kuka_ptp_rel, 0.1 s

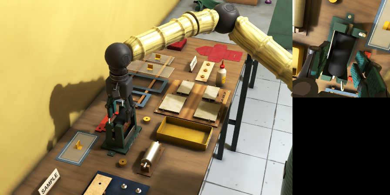R joints 115 24 76 89 112 87 -29, 780 0 122, 0 0 -100, 100 0 0, 56. Torso joints 441. Camera 311 946 931, 30 -76 -58, -93 -37 0

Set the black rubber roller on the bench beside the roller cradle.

PTP_REL {A1 -0.26, A2 0.06, A3 -0.21, A4 0.30, A5 -0.27, A6 -0.41, A7 0.16}
